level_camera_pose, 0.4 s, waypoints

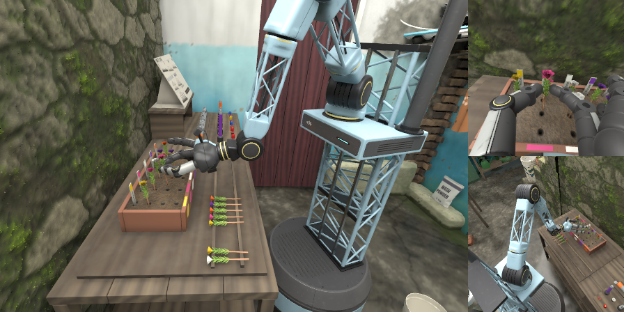R -203 377 671, -96 29 -4, -6 -7 100, 10, tips 0 -18 175, 30 115 164, 0 16 178, -30 116 164. Camera 553, 2 44 90, 100 -4 0
R449594418404529496494493600010t500500500i500500500m500500500r500500500

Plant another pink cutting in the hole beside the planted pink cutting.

R449600418405530496494493600000t500502500i500502499m500498499
